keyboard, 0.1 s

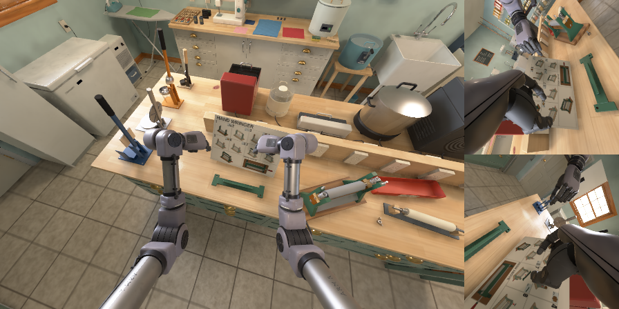R 140 624 372, 0 94 34, -98 -7 19, 21, tips 15 21 124, 23 71 125, 5 43 74, -11 40 66, -27 37 60. L -139 600 372, 0 94 34, -98 7 -20, 21, tips 15 -21 124, 23 -71 125, 5 -43 75, -11 -40 66, -27 -37 60. Base. Head 0 60. Camera 902, 0 87 50, 100 0 0

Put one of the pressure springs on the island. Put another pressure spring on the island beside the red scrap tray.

R> x1 L> x1 B -2 -6 0.1
